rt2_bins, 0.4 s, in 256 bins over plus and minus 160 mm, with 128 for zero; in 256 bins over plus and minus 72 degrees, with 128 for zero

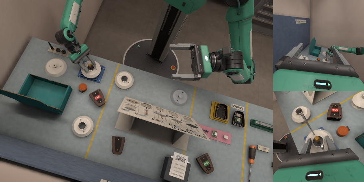R 585 -204 66, 8 69 -72, 99 -12 0, 51. L 527 184 477, 54 -84 -7, -84 -54 -7, 110. Base. Camera 883 186 1030, -32 -9 -94, -54 84 11

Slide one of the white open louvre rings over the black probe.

0 128 128 176 128 128 128 138 128 128 128 128 128 128 0 128 128 128
